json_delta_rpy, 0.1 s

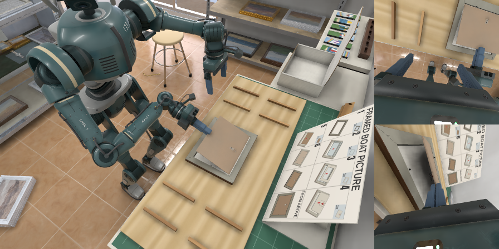R 510 3 74, 95 0 -32, 32 0 95, 1. L 457 165 181, 15 1 -99, 2 -100 -1, 110. Base. Camera 741 -495 792, -35 53 -78, 85 53 -2

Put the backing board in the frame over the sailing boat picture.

{"right": {"position": {"x": 0.0, "y": 0.0, "z": -0.9}, "rotation": {"roll": -0.1, "pitch": 1.0, "yaw": 0.0}, "grip": 0.10}}
